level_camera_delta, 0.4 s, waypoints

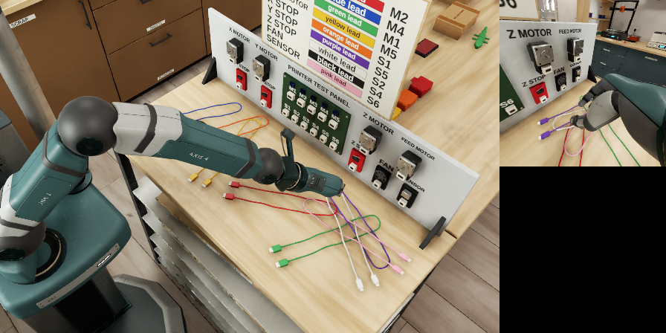R 184 888 645, 24 82 52, 91 0 -42, 13, tips 15 27 125, 15 67 126, 7 44 75. Base. Camera 1009, -1 78 62, 100 1 0

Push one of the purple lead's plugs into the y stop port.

R499520525466464502499t500499500i499500499m500500500 B500500500
